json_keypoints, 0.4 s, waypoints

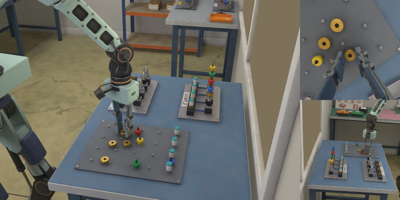R 494 89 19, 1 1 -100, -96 29 0, 25. Base. Camera 863 -750 673, -27 82 -51, 95 31 0
{"arm": {"points": [493.2, 87.9, 138.8, 515.6, 82.0, 18.9, 472.2, 95.3, 18.7]}, "base": [0.0, 0.0, 0.000]}

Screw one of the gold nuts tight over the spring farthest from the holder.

{"arm": {"points": [491.6, 103.3, 191.5, 510.2, 103.0, 71.6, 474.5, 105.5, 71.5]}, "base": [-0.2, 0.0, 0.000]}
